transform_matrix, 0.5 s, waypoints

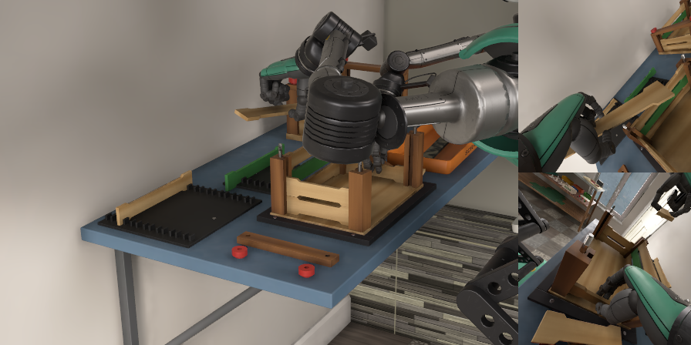R 435 -125 44, -6 9 -99, 7 99 9, 7, tips 15 32 124, 24 54 126, 7 55 125, -10 39 58, -22 41 51. L 501 139 216, 23 -2 -97, -93 31 -22, 13, tips 18 -27 106, 18 -65 108, 6 -45 63, -10 -43 56, -22 -42 51. Base. Camera -284 1435 667, 51 -79 -35, -84 -54 -3
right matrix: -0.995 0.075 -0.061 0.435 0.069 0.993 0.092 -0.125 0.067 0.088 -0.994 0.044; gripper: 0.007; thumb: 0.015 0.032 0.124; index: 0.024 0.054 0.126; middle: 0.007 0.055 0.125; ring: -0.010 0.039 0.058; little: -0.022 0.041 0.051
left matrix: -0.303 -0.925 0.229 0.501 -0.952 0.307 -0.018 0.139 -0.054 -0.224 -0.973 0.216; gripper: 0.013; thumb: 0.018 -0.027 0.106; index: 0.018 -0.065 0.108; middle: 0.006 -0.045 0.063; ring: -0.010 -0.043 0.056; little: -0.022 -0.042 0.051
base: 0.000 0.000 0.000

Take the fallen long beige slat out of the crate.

right matrix: -0.995 0.084 -0.058 0.436 0.078 0.993 0.093 -0.124 0.065 0.088 -0.994 0.189; gripper: 0.027; thumb: 0.015 0.025 0.124; index: 0.024 0.068 0.126; middle: 0.007 0.067 0.125; ring: -0.010 0.040 0.066; little: -0.021 0.039 0.058
left matrix: -0.152 -0.753 0.640 0.518 -0.986 0.159 -0.047 0.078 -0.067 -0.638 -0.767 0.235; gripper: 0.000; thumb: 0.017 -0.029 0.106; index: 0.019 -0.060 0.105; little: -0.021 -0.042 0.052
